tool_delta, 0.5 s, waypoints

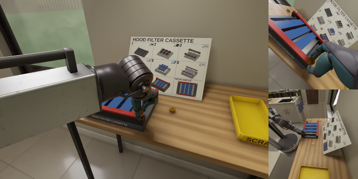R 2 340 418, 0 100 -1, 23 1 97, 33, tips 15 24 122, 23 73 123, 6 71 123, -8 30 72, -17 31 62. Base. Camera 425, -3 50 86, 100 6 0

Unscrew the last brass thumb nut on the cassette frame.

R502500499498500620500t500500500i500499500m500500500r499501505l500501509 B500500500
